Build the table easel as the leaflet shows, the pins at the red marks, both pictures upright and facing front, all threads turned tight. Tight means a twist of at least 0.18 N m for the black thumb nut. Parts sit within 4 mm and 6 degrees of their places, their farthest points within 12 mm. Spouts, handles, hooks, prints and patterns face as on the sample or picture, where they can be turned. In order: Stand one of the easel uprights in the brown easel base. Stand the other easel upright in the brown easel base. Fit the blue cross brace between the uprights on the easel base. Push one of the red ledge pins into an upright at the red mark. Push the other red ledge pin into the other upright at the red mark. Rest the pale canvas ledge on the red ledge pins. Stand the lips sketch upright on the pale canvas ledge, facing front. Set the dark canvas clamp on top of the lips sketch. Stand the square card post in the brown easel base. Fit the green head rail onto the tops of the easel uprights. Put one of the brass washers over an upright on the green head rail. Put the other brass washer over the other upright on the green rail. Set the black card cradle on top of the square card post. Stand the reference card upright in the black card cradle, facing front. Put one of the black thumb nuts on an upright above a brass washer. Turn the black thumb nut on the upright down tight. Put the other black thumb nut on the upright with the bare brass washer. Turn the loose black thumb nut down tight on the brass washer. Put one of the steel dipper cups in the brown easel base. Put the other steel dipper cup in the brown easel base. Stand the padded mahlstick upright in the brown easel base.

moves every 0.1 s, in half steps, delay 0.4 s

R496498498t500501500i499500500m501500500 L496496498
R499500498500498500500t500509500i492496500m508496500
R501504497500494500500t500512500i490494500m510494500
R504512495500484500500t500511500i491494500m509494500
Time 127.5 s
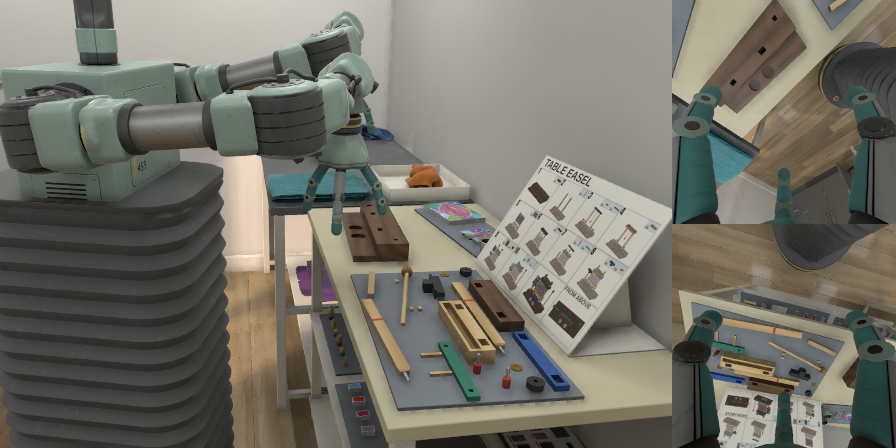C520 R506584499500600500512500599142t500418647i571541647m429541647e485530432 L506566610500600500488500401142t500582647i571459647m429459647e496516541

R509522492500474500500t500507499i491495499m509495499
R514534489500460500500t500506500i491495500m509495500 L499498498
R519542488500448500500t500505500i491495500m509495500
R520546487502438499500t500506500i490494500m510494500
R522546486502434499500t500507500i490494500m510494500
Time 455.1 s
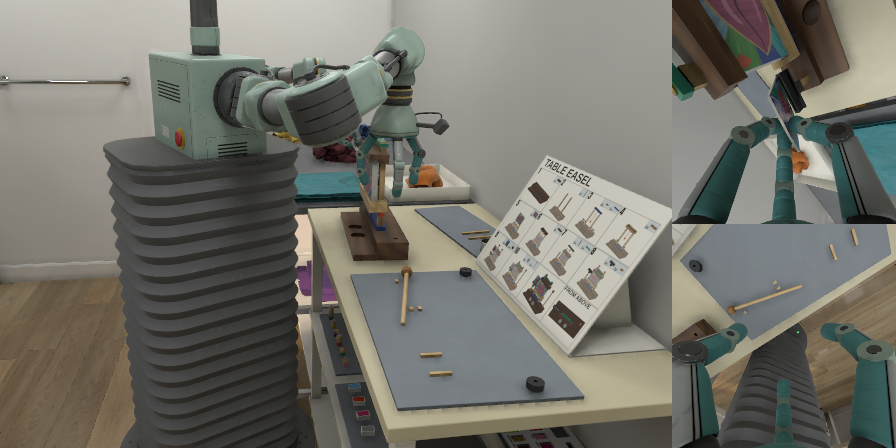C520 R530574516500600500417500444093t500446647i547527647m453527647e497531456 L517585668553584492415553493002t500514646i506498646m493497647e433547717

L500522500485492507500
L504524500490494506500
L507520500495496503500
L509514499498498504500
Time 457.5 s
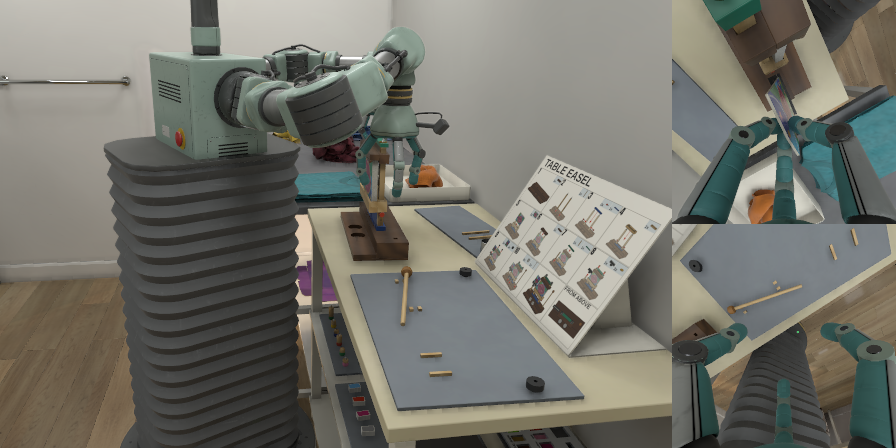C520 R530574517500600500417500444093t500446647i547527647m453527647e497531456 L532588670488598484402486486002t500514646i506498646m493497647e469532692

L491504486513500494500
L494506487514500496500
L496506490509500499500
hold
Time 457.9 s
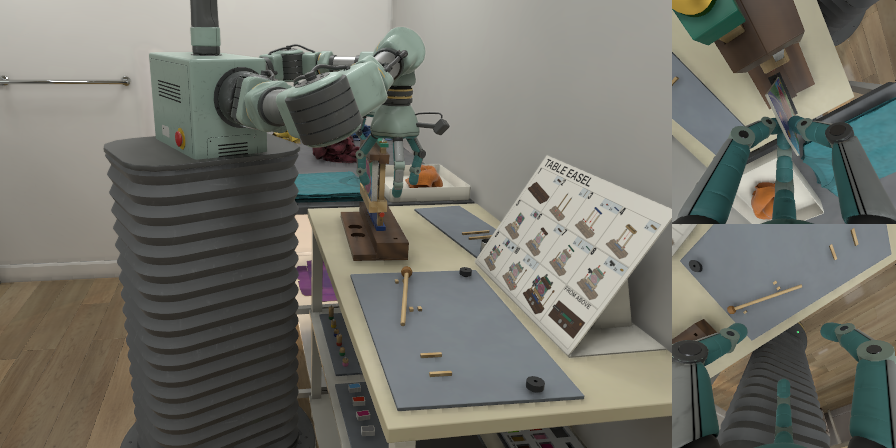C520 R530574516500600500417500444093t500446647i547527647m453527647e497531456 L531589669495599489401493486002t500514646i506498646m493497647e466532696

hold
hold
hold
L497486499
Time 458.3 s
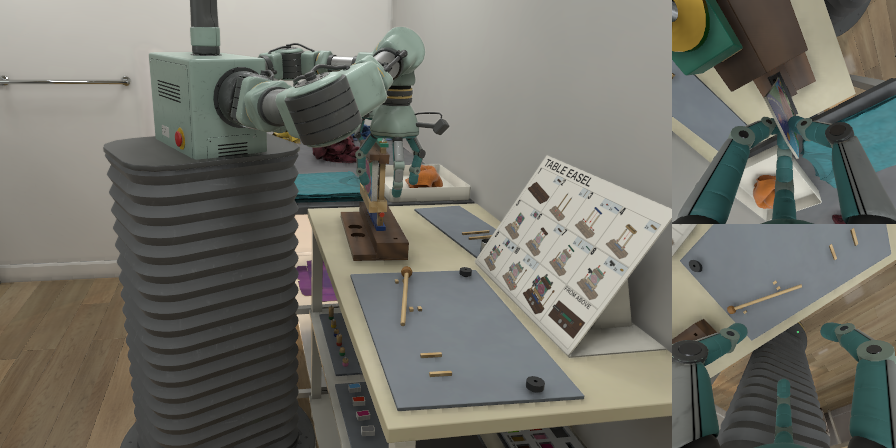C520 R530574516500600500417500444093t500446647i547527647m453527647e497531456 L530590667497600495401496486002t500514646i506498646m493497647e466531696

L494474499499500498500
L487468499497500488500
L478470500495502477500
L468480502495502465500
L462488503495502458500
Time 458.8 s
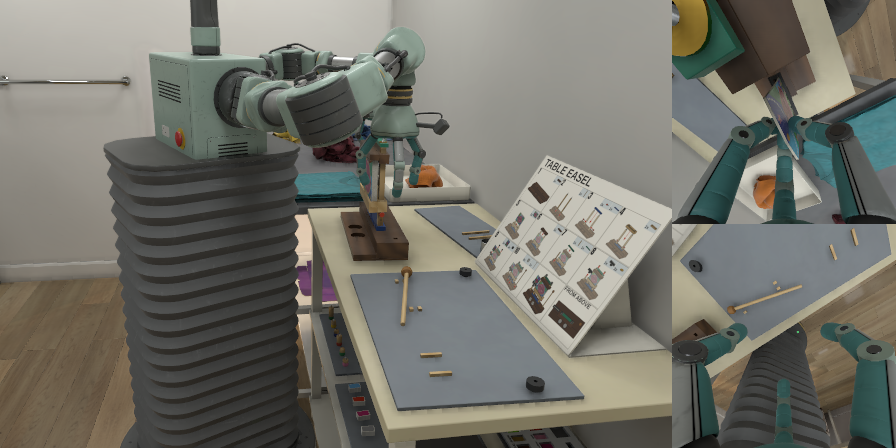C520 R530574516500600500417500444093t500446647i547527647m453527647e497531457 L530590667497600496401496486002t500514646i506498646m493497647e466531695

L459492502496502453500
L459494502495502451500e407552562
L461496501496502453500e409560555
L461498501495502456500
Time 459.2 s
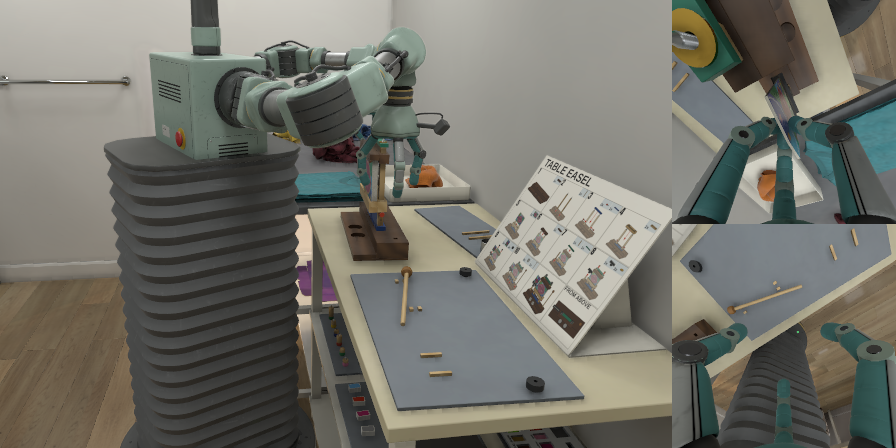C520 R530574516500600500417500444093t500446647i547527647m453527647e497531456 L528585667506600494401505486002t500514646i506498646m493497647e460530700

L467496500497502462500
L474496500497502469500
L484498501
L491498501
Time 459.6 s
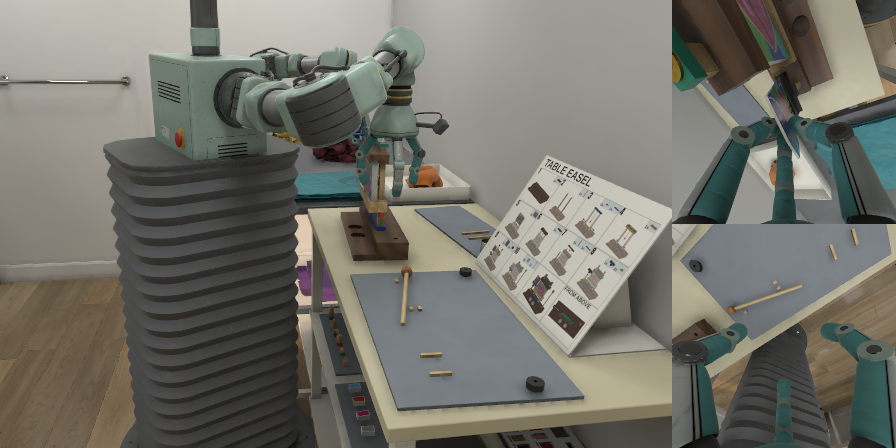C520 R530574517500600500417500444093t500446647i547527647m453527647e497532457 L523585667532594491406531487002t500514646i506498646m493497647e445537711

hold
hold
hold
hold
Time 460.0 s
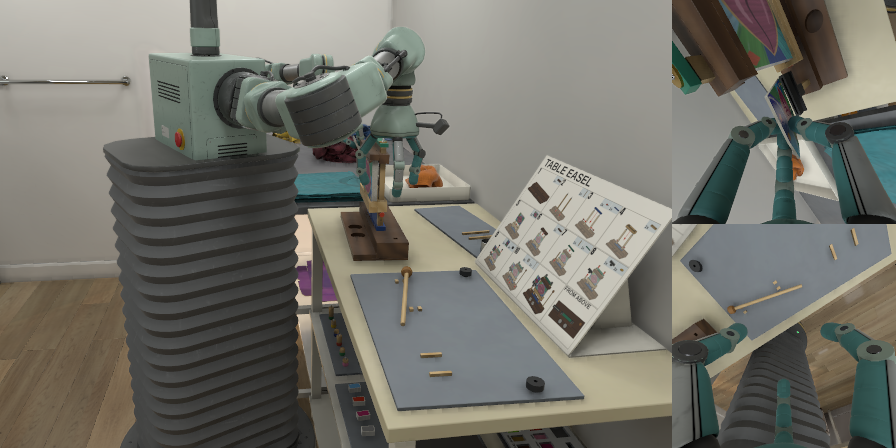C520 R530574516500600500417500444093t500446647i547527647m453527647e497531457 L519584667549586489413548487002t500514646i506498646m493497647e435544716

hold
L504492500
L510490501
L512490500
hold
L501496502
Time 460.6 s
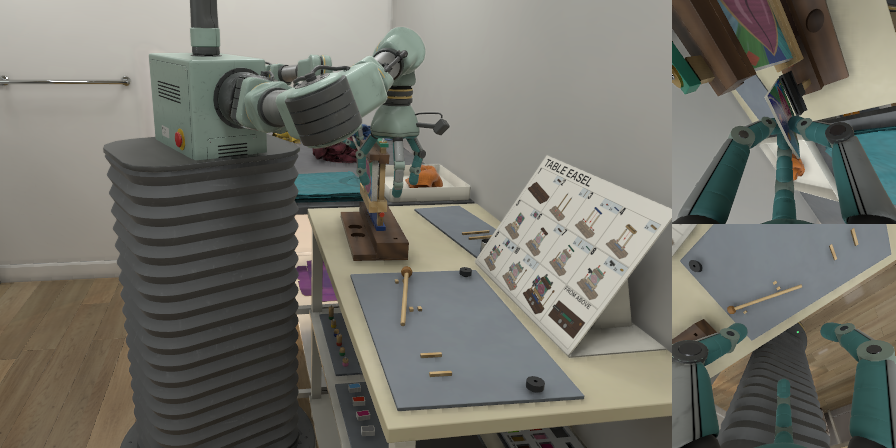C520 R530574516500600500417500444093t500446647i547527647m453527647e497531457 L519584667550586488413548487002t500514646i506498646m493497647e434545716

hold
hold
hold
hold
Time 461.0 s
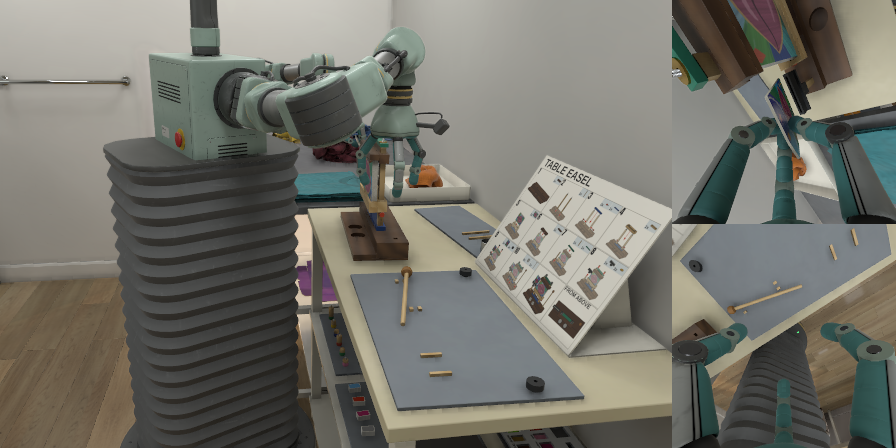C520 R530574516500600500417500444093t500446647i547527647m453527647e497531457 L521583667550586488413548487002t500514646i506498646m493497647e436544716

L488508500498496494500
L478518500496492486500
L469528500494490483500
L469530500493490481500
L479526501
L496522500
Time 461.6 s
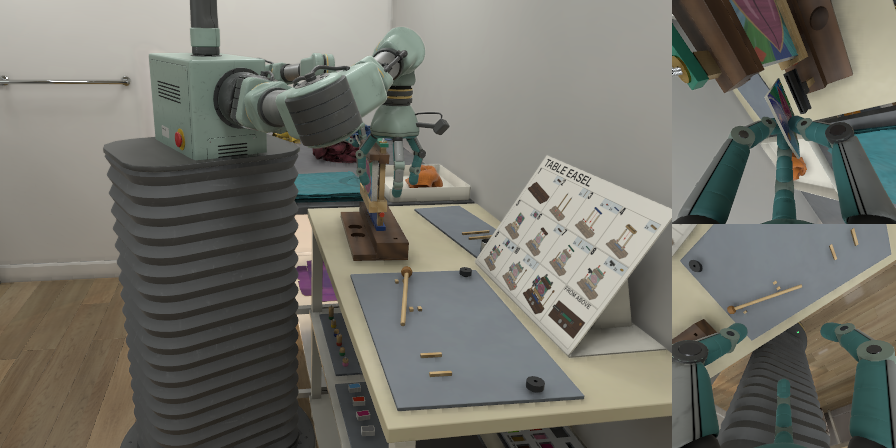C520 R530574516500600500417500444093t500446647i547527647m453527647e497531457 L521583667550586488414549487002t500514646i506498646m493497647e435544716

L507512500498498501500
L514506500499500510500
L521496503499500524500
L527488504498502537500
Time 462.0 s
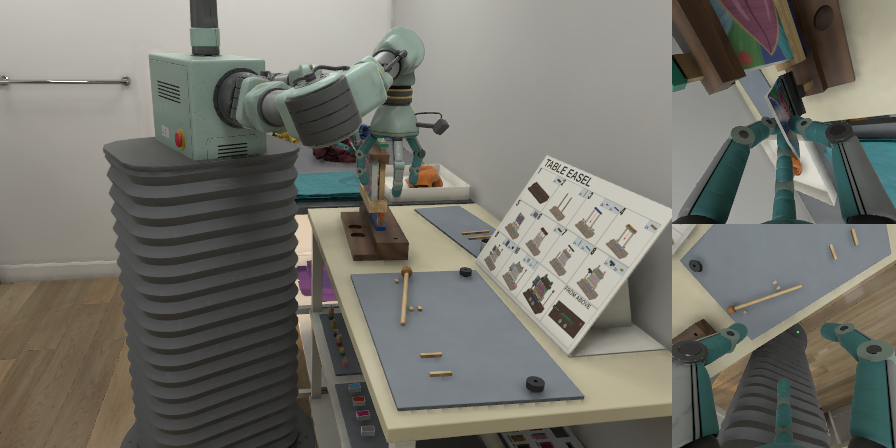C520 R530574517500600500417500444093t500446647i547527647m453527647e497531457 L517588668559580488419556480002t500514646i506498646m493497647e428551718

L532484506497502547500
L535482506496502550500
L537486505497502552500
L537488505497502552500
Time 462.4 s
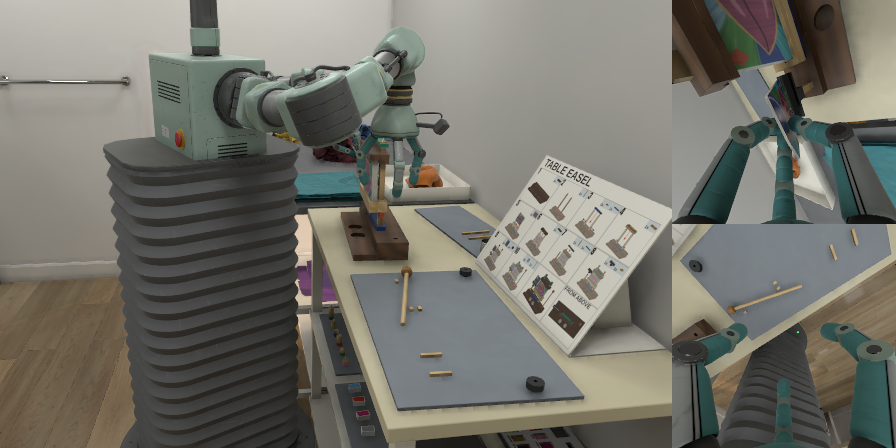C520 R530574516500600500417500444093t500446647i547527647m453527647e497531457 L519590668555582488417553479002t500514646i506498646m493497647e431551717

L537492505497502552500
L537494505496502550500
L532494506496502543500
L525494506496500535500
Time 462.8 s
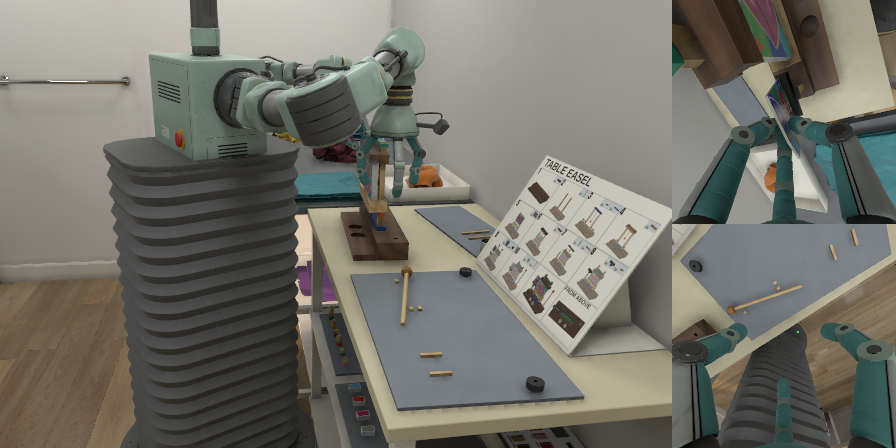C520 R530574516500600500417500444093t500446647i547527647m453527647e497531457 L524589669531594486406528480002t500514646i506498646m493497647e445541711

L510496505499500517500
L497496507500500500500
L485498507502500489500
L482498505504500483500
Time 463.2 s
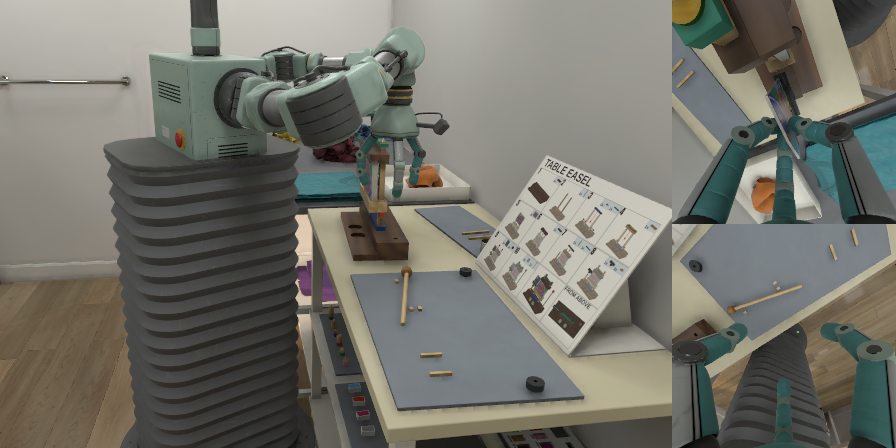C520 R530574516500600500417500444093t500446647i547527647m453527647e497531457 L530588669503599485402500481002t500514646i506498646m493497647e461533700

L484500501508500486500
L489502493509500487500
L491504489510500489500
L491504486511500491500
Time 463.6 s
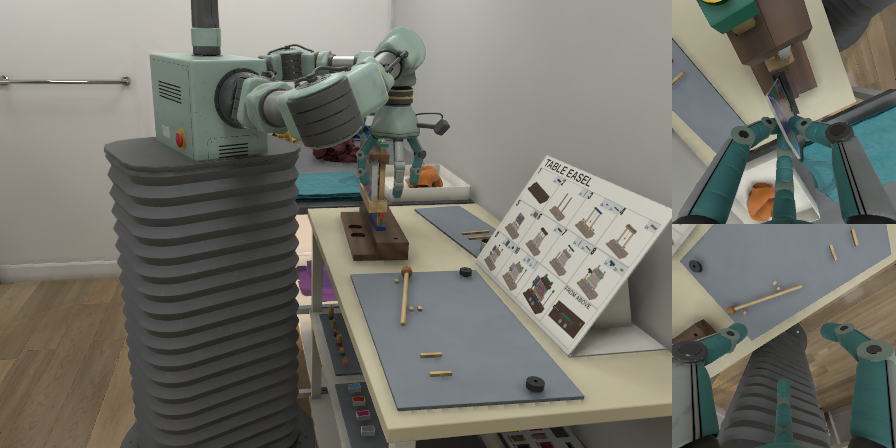C520 R530574516500600500417500444093t500446647i547527647m453527647e497531457 L531588670497599484402494481002t500514646i506498646m493497647e464532698

L491506486515500493500
L494506487514500496500
L496504490511500498500
hold
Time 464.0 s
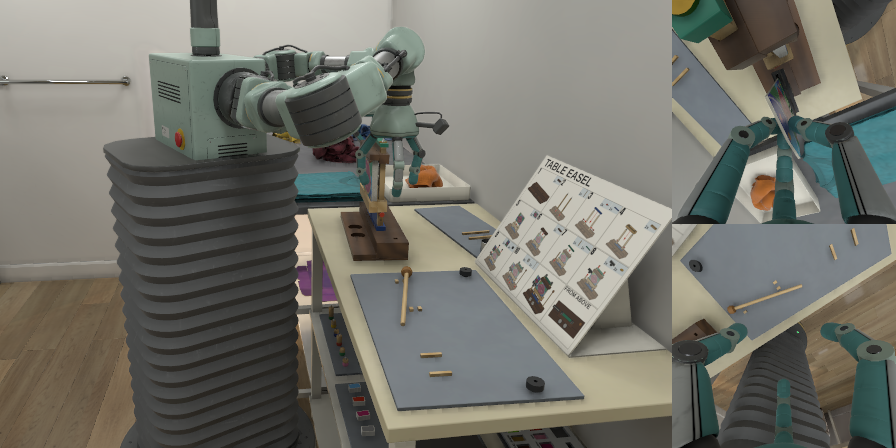C520 R530574517500600500417500444093t500446647i547527647m453527647e497531457 L529588670505599488402503481002t500514646i506498646m493497647e460533701

L496500498503500501500
hold
hold
hold
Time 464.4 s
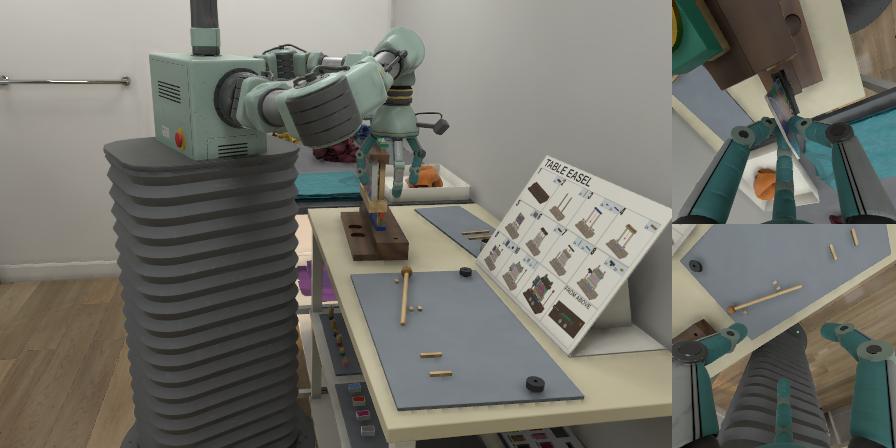C520 R530574516500600500417500444093t500446647i547527647m453527647e497531457 L529590668508600496402507481002t500514646i506498646m493497647e460532701

L494502499501498497500
L492506495500496493500
L490510495501494490500
L490510495501494490500
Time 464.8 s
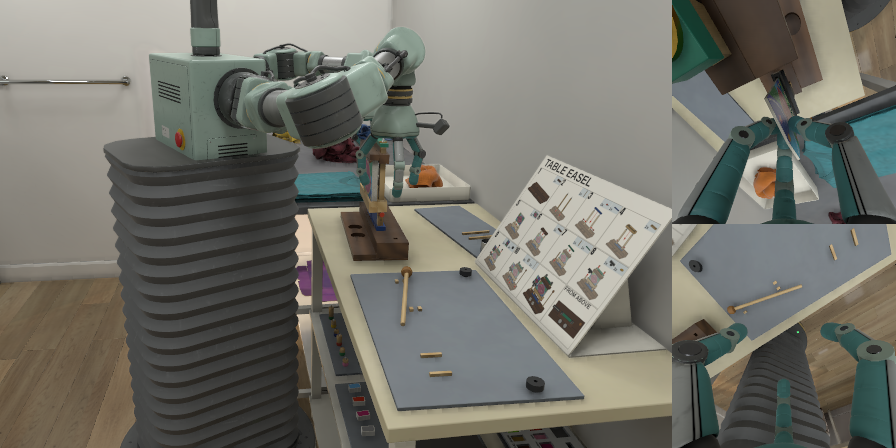C520 R530574516500600500417500444093t500446647i547527647m453527647e497531457 L529590668508600497402507482002t500514646i506498646m493497647e460532700

L492508498
hold
hold
hold
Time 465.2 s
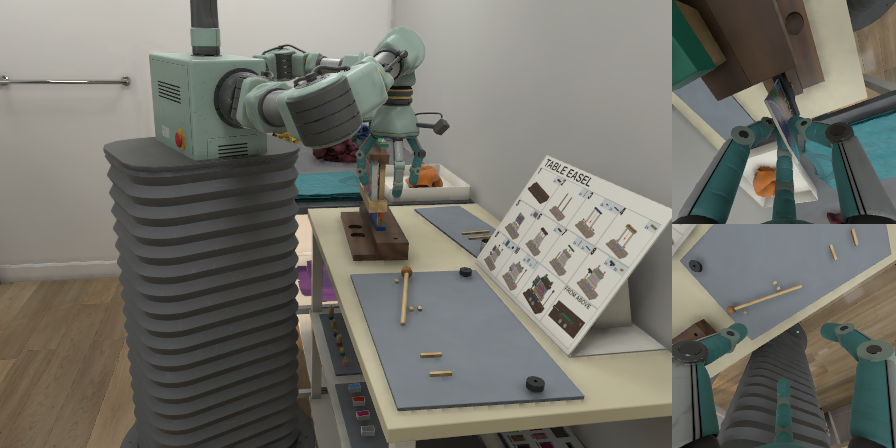C520 R530574516500600500417500444093t500446647i547527647m453527647e497531457 L528591667511599497403510479002t500514646i506498646m493497647e459532701

Li496501498m504502498
Lt500499500i499500500m501501500
L496498500t500501500i501500500m499500500
Lt500502500i502499500m498499500
Lt500504500i503498500m497498500
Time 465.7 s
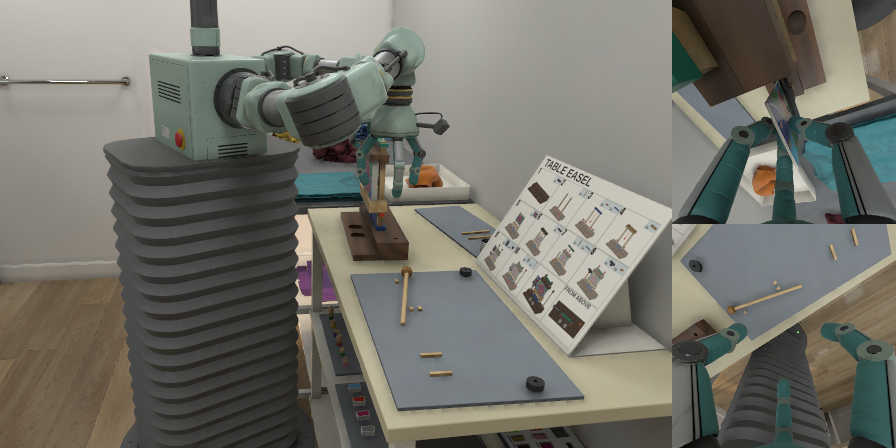C520 R530574516500600500417500444093t500446647i547527647m453527647e497531457 L528592667513599498403512478002t500514646i506498646m493497647e458533702

Lt500505500i504498500m496498500
Lt500509500i512492500m489493500
Lt500506500
Lt500501500i508494500
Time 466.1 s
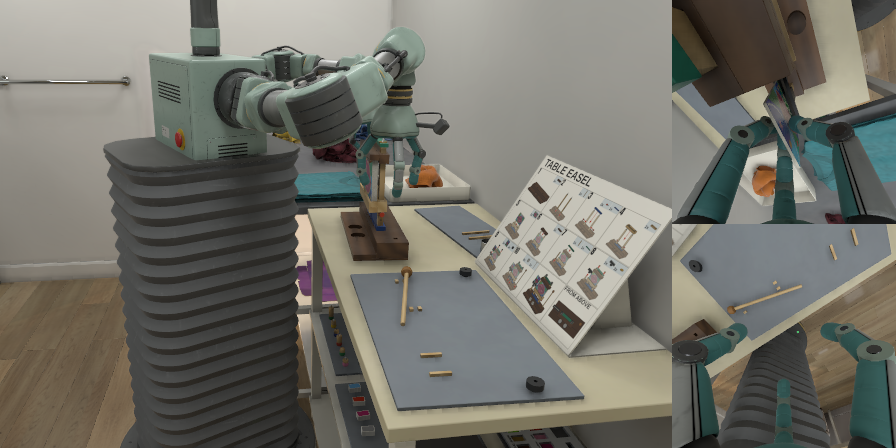C520 R530574516500600500417500444093t500446647i547527647m453527647e497531457 L528592667513599498403512478005t500515646i507498647m492497647e458533702

hold
hold
hold
hold
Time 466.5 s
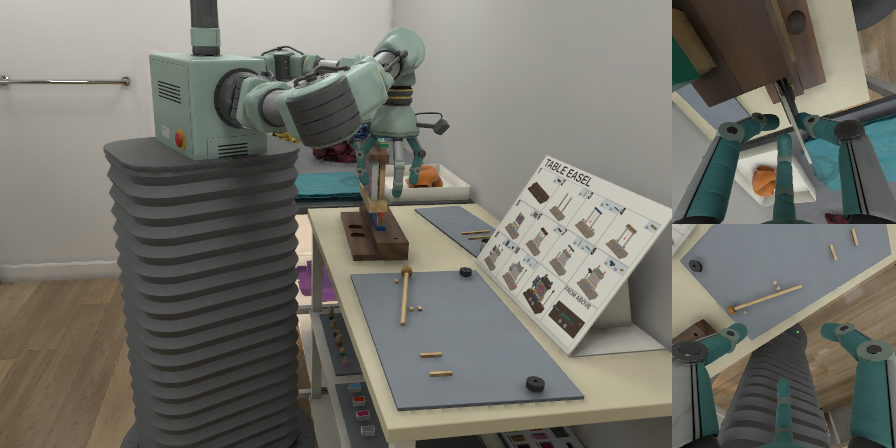C520 R530574516500600500417500444093t500446647i547527647m453527647e497531457 L528592667513599498403512478024t500524646i516492646m484491647e458533702

L496492500t500496500i496502500m505502499
L493486500
L493482500t500496501i496502500m505502500
L493482500t500496500i496502500m504502500
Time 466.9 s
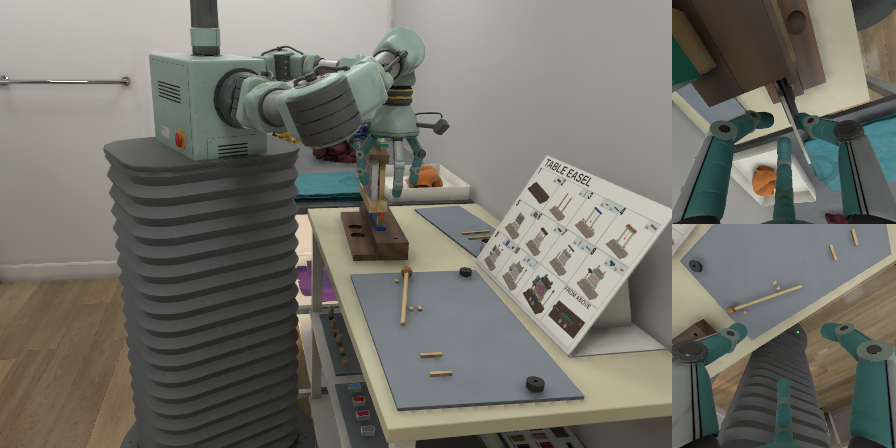C520 R530574516500600500417500444093t500446647i547527647m453527647e497531457 L528592667513599498403512478028t500522646i519489646m480489647e458533702

Lt500496500i496502500m504502500
Lt500495500i496502500m504503500
L496496500t500496500i496502500m504503500
Lt500495500i496502500m504503500
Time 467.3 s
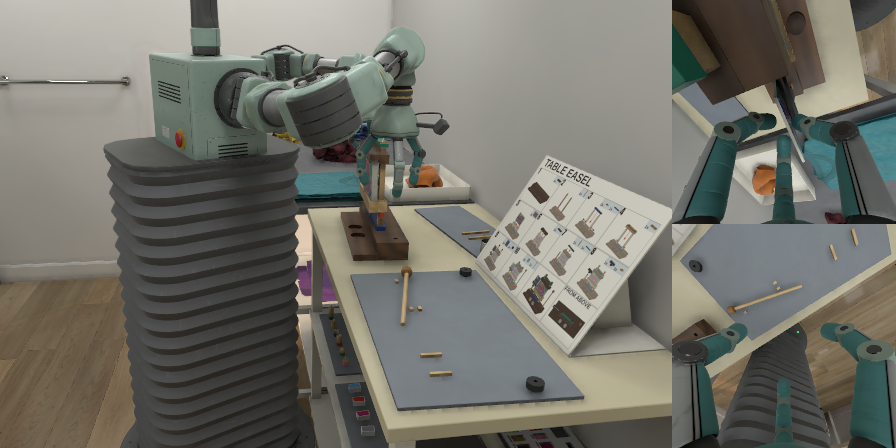C520 R530574516500600500417500444093t500446647i547527647m453527647e497531457 L527591667513599498403512478020t500518646i516491647m485491646e458532703

Lt500495500i495503500m505503500
Lt500501500i495503500m505503500
L496494500499500498500t500498499i498502498m503502498
L494484502498500494500t500496498i497502497m503503497
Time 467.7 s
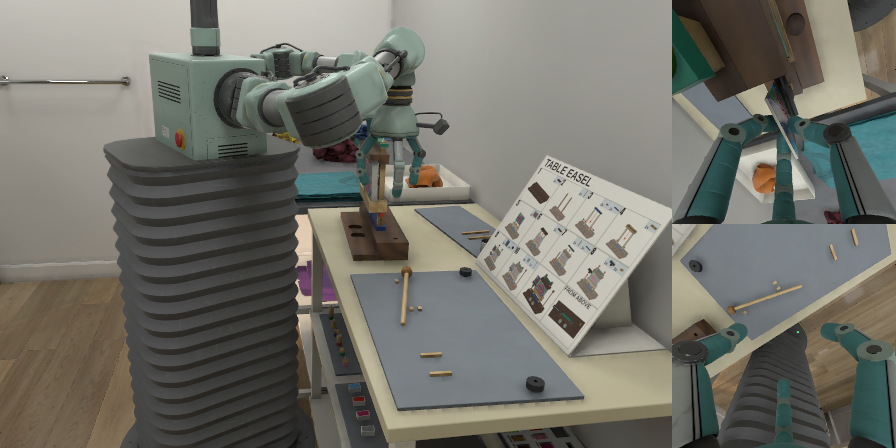C520 R530574516500600500417500444093t500446647i547527647m453527647e497531457 L527589667513599498403512478010t500513647i512493647m489494647e457531703

L485480502496504483500t500494498
L477480505494506468500t500494498i497502499m503503498
L468486506491508456500t500496498i498503499e413552557
L465490508489510450500t500496498e403568559
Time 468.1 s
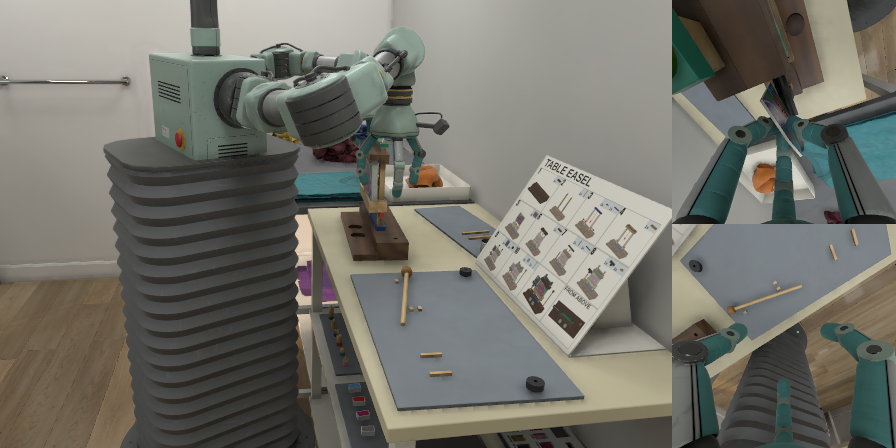C520 R530574516500600500417500444093t500446647i547527647m453527647e497531457 L527589667513599498403512478004t500512647i508495647m493496647e457531703

Re506502501 L467492507490510454500e410570548
L474494504494508464500
L482496502495504477500
L490498499497502488500
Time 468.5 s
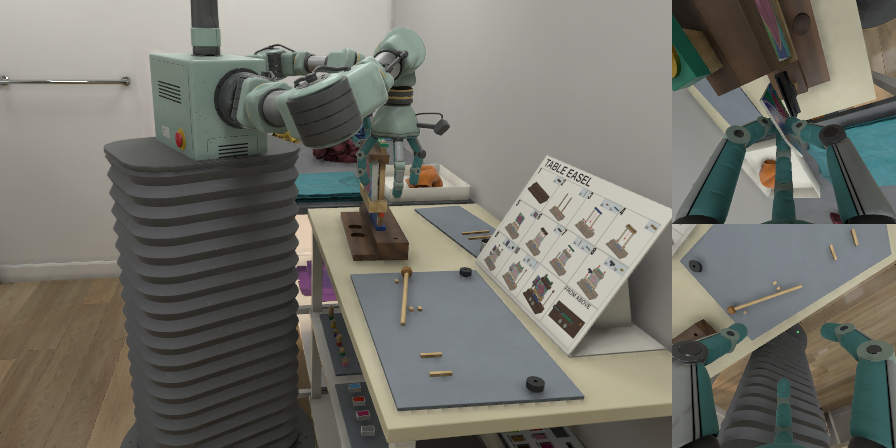C520 R530574516500600500417500444093t500446647i547527647m453527647e497531457 L525587667526596495405525480002t500510647i508495646m493495646e449534708

hold
hold
hold
Lm502504498
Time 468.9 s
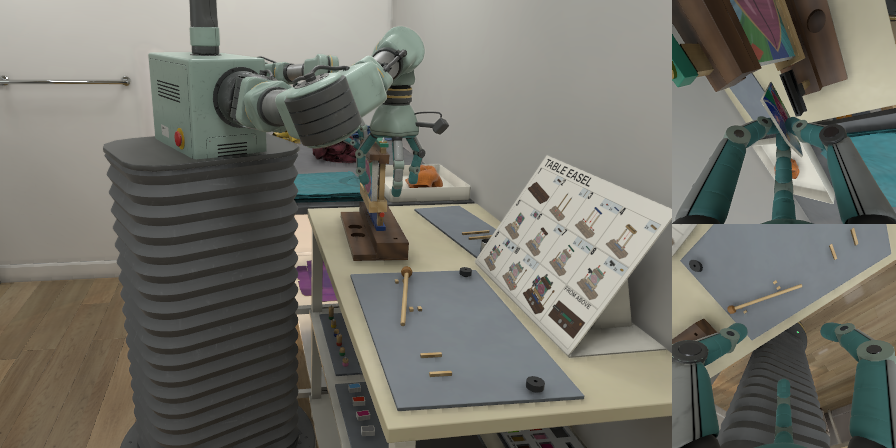C520 R530574517500600500417500444093t500446647i547527647m453527647e497531457 L521586668547588488412545483002t500510647i508495646m493495646e437543715

hold
hold
L491508501502504499500
L486520500504506500500
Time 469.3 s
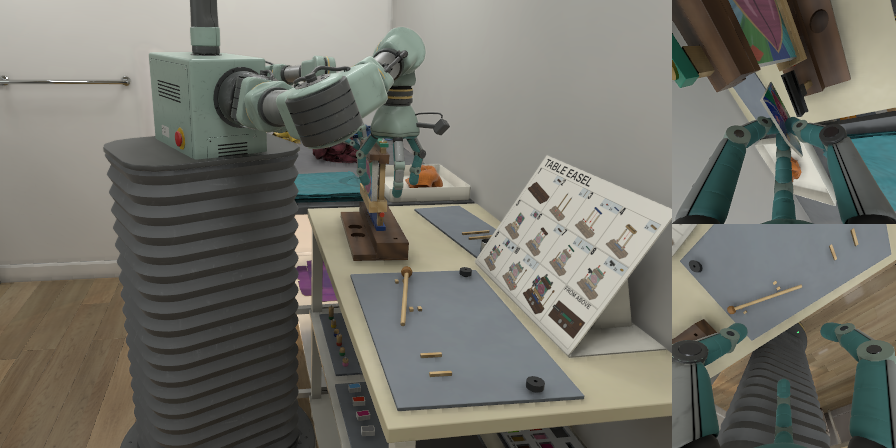C520 R530574516500600500417500444093t500446647i547527647m453527647e497532457 L521586668548587488413546483002t500510647i508495646m493495646e435544716

L482528497506508498500
L485530498504508500500
L493524497
L502518499
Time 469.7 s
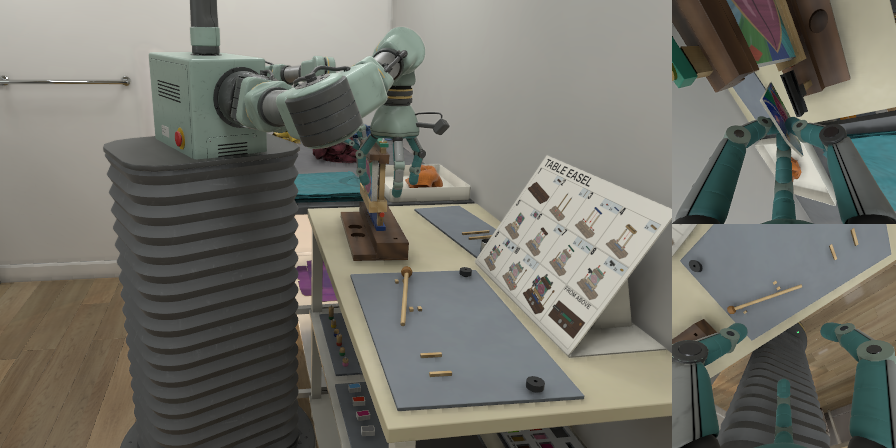C520 R530574516500600500417500444093t500446647i547527647m453527647e497532457 L520586668548587487413546484002t500510647i508495646m493496646e435544716

L509508499500500507500
L515500502499500517500
L522492505498500530500
L528488506497502540500
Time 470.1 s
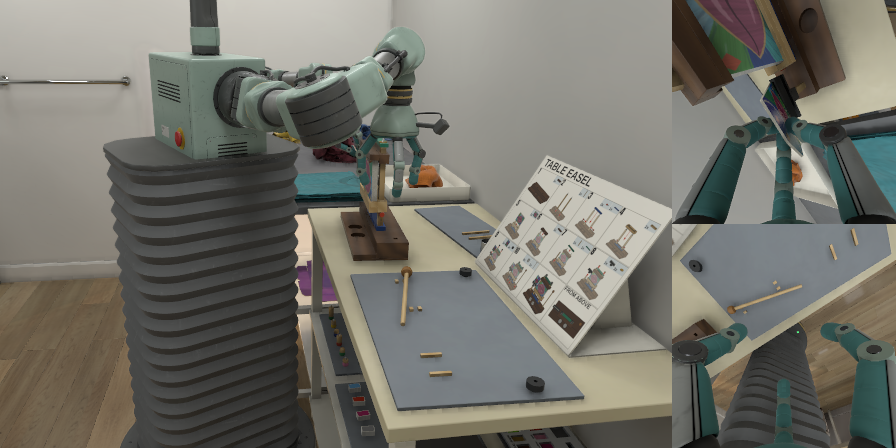C520 R530574516500600500417500444093t500446647i547527647m453527647e497532457 L519591668548587488412547488002t500510647i508495646m493496646e434548716

L530486507497502547500
L532488506496502550500
L532490506497502552500
L534494505496502550500
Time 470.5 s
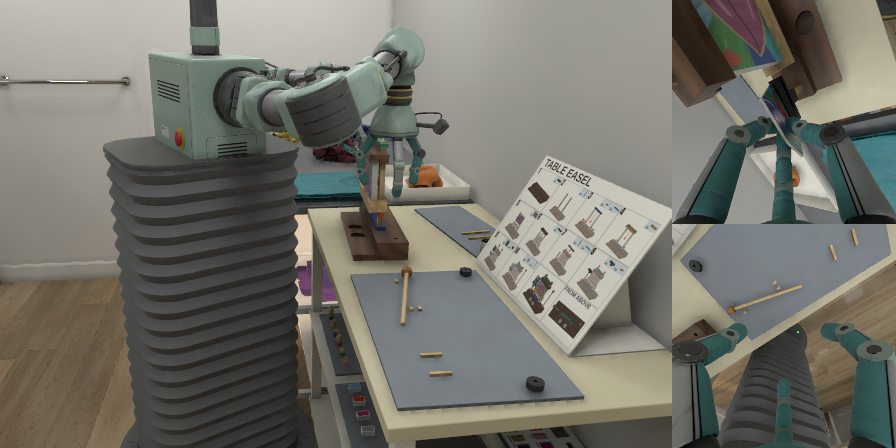C520 R530574516500600500417500444093t500446647i547527647m453527647e497532457 L521592668539591487408538488002t500510647i508495646m493496646e438546714

L534494505496502550500
L531496504495500548500
L525496506497500540500
L518496505498500527500
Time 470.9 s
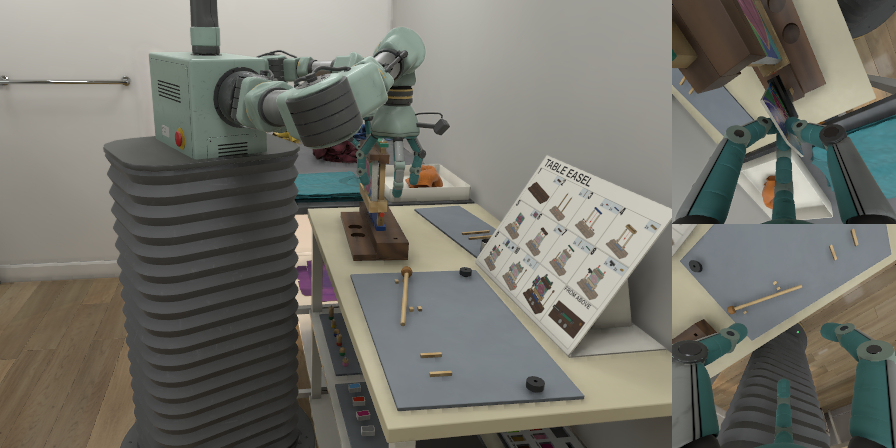C520 R530574516500600500417500444093t500446647i547527647m453527647e497532457 L526590669512598485401510489002t500510647i508495646m493496646e452537707

L504496507500500512500
L493496507501500497500
L485498507502500489500
L485498502505500485500
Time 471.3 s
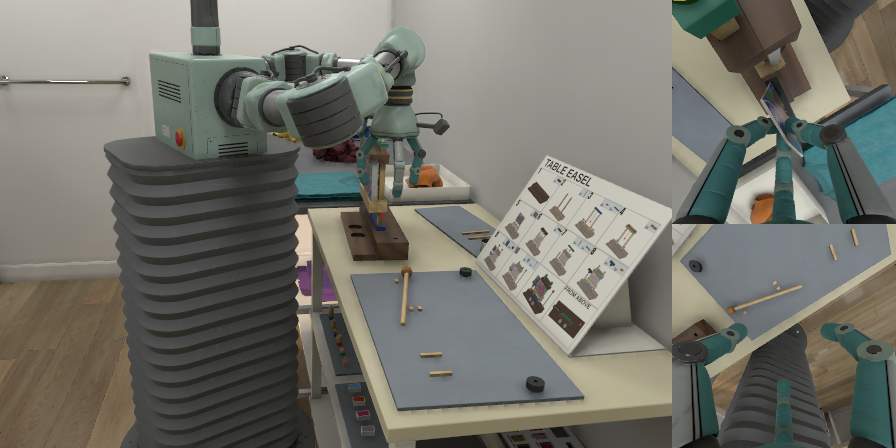C520 R530574516500600500417500444093t500446647i547527647m453527647e497532457 L531590669486598483402484490002t500510647i508495646m493496646e468532693

L487500499508500486500
L490502492509502487500
L491502489511502488500t500495498i499503499m502503499
L491504489512502490500
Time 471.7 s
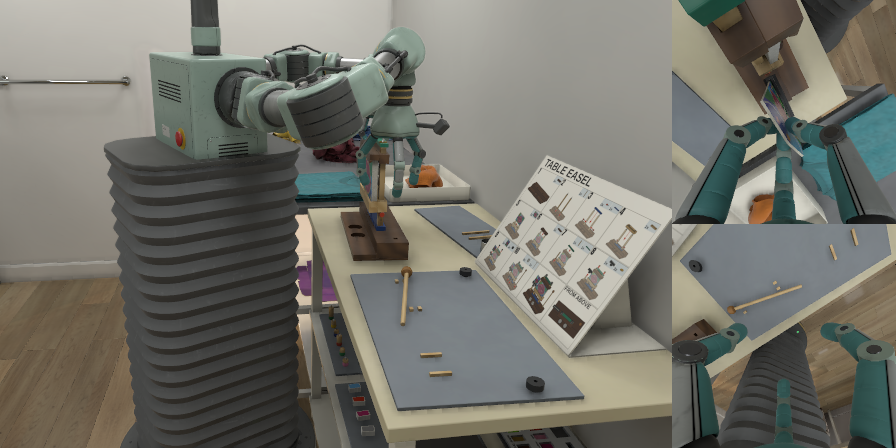C520 R530574516500600500417500444093t500446647i547527647m453527647e497532457 L531590670486598484402484490002t500510647i508495646m493496646e470532692

L492506488513500494500
L495506489513500499500
L496504490510500501500
hold
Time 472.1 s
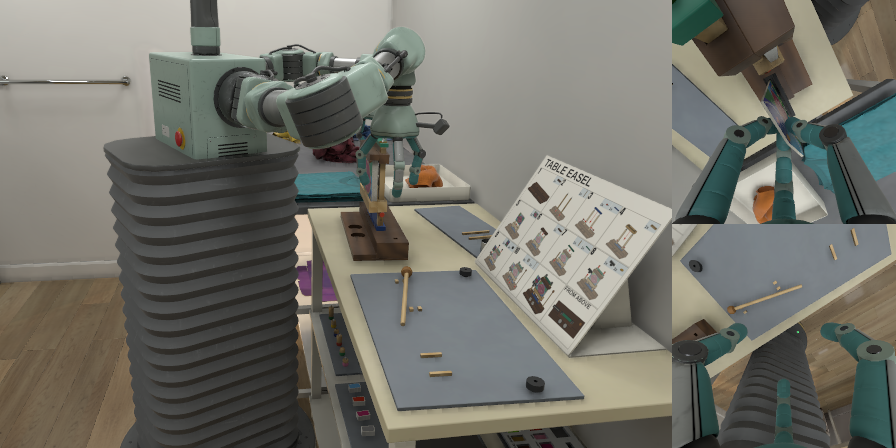C520 R530574516500600500417500444093t500446647i547527647m453527647e497532457 L530591669493599489401492490002t500510647i508495646m493495646e466532695

hold
hold
hold
L496500500501498497500
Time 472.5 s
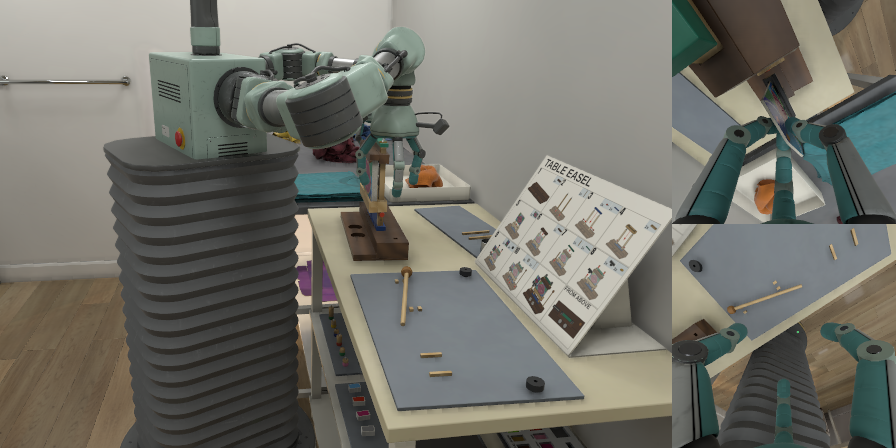C520 R530574516500600500417500444093t500446647i547527647m453527647e497532457 L529592668494600496401494490002t500510647i508495646m493495647e466531695

L494502499500496496500
L491506496500496493500
L489508498501496490500
L489508498501496490500
L492506498501496490500
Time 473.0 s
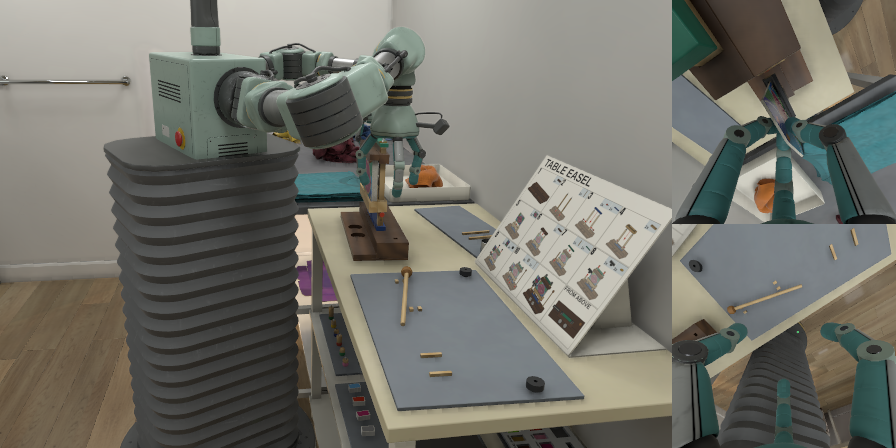C520 R530574516500600500417500444093t500446647i547527647m453527647e497532457 L529592668495600496401494489002t500510647i508495646m493495647e466531695

hold
hold
hold
hold
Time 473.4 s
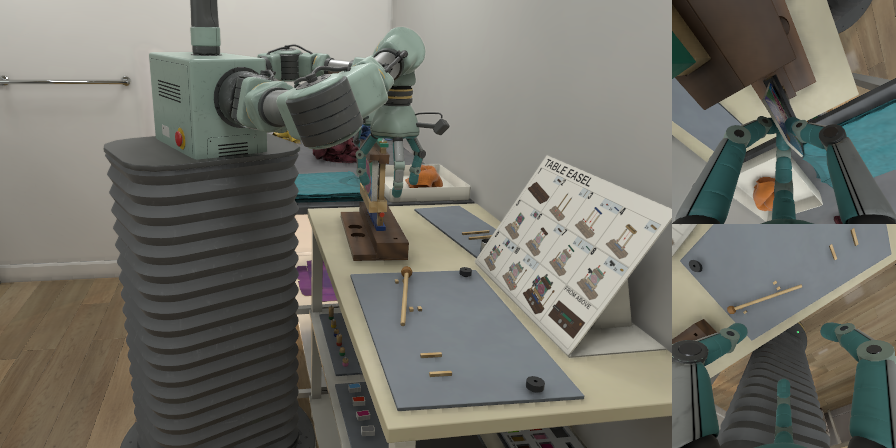C520 R530574516500600500417500444093t500446647i547527647m453527647e497532457 L528594667500600496401499487002t500510647i508495646m493495647e464532697

Lt500498499i499501500m501502499
L496500500t500501500i499500500m501500500
Lt500502500i501499500m499499500
Lt500503500i503499500m497499500
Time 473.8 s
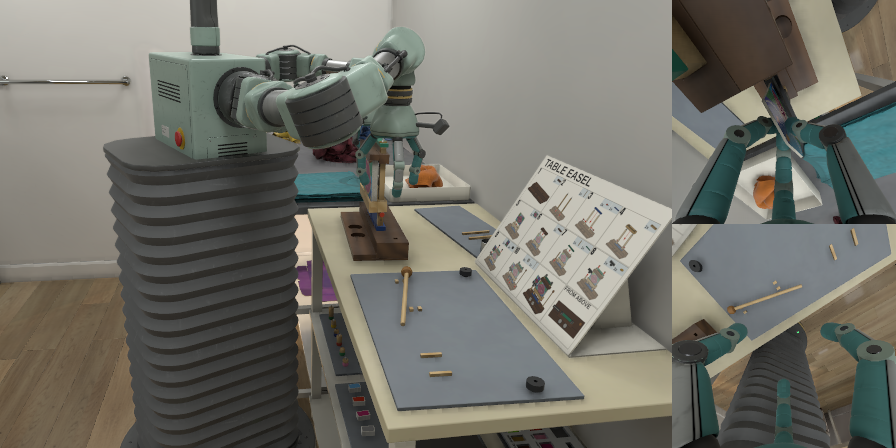C520 R530574516500600500417500444093t500446647i547527647m453527647e497532457 L528594667502600496401501486002t500510647i508495646m493495647e463532699

Lt500503500i504498500m496498500
Lt500507500i507496500m491496500
Lt500509500i509495500m490495500
hold
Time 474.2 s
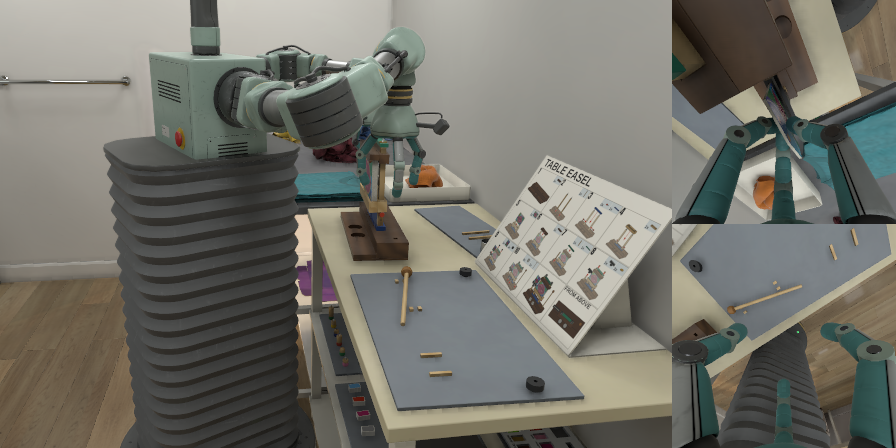C520 R530574516500600500417500444093t500446647i547527647m453527647e497532457 L528594667502600496401501486005t500512647i508495647m493494647e463532699

hold
hold
hold
Li501500500m499500500
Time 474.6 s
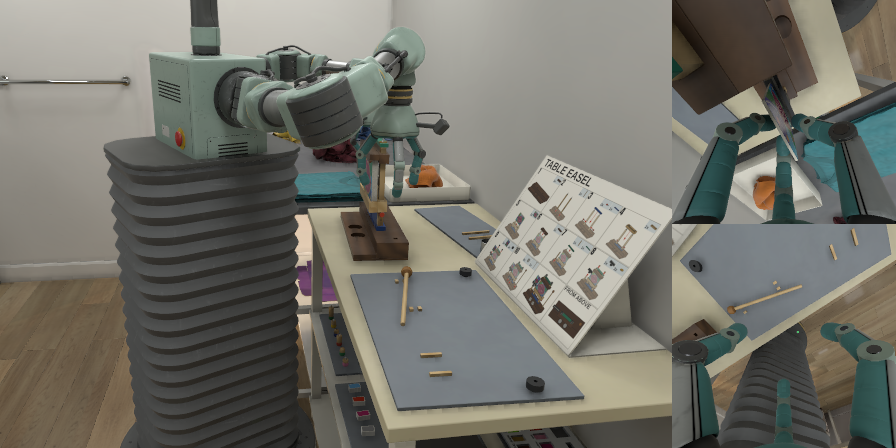C520 R530574516500600500417500444093t500446647i547527647m453527647e497532457 L528594667502600496401501486022t500520647i516490646m484490646e463532699

hold
hold
hold
hold
R508510509500490500500t500509500i493496500m507496500 L497484499
